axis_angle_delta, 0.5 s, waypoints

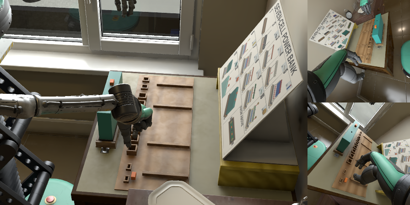R 476 -173 929, 1 -1 -100, 8 100 -1, 22, tips 15 28 124, 24 65 125, 6 65 125, -10 40 66, -22 40 59. L 372 360 1022, 0 1 -100, -63 78 1, 32, tips 15 -23 124, 24 -70 126, 6 -70 126, -10 -40 66, -22 -39 59. Base. Camera 626 -1024 1714, -8 79 -61, 99 11 0

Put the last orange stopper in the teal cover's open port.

right position: 1.0 -2.6 -6.2; rotation: 0.00 0.00 1.00 5.0; gripper: 2.2; thumb: 0.0 0.0 0.0; index: 0.0 0.0 0.1; middle: 0.0 0.0 0.0; ring: 0.0 0.0 0.0; little: 0.0 0.0 0.0
left position: 0.0 0.0 0.0; rotation: 0.18 0.45 0.87 0.1; gripper: 3.2; thumb: 0.0 0.0 0.0; index: 0.0 -0.1 0.0; middle: 0.0 0.0 0.0; ring: 0.0 0.0 -0.1; little: 0.0 0.0 0.0
